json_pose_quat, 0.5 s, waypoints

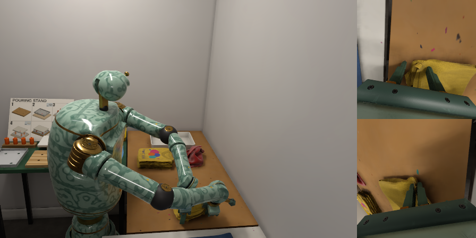R 569 -32 21, -10 50 -86, 17 -84 -51, 7. L 447 -82 19, -6 20 -98, -16 96 21, 51. Base. Camera 399 -1152 878, 0 94 -34, 100 2 7
{"right": {"position": [0.569, -0.032, 0.021], "rotation": [0.264, -0.959, -0.095, 0.025], "gripper": 0.007}, "left": {"position": [0.447, -0.082, 0.019], "rotation": [0.022, 0.083, -0.991, -0.103], "gripper": 0.051}, "base": [0.000, 0.000, 0.000]}

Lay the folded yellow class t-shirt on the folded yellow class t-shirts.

{"right": {"position": [0.570, -0.033, 0.020], "rotation": [0.267, -0.959, -0.095, 0.026], "gripper": 0.006}, "left": {"position": [0.446, -0.077, 0.017], "rotation": [0.028, 0.083, -0.987, -0.137], "gripper": 0.041}, "base": [0.000, 0.000, 0.001]}
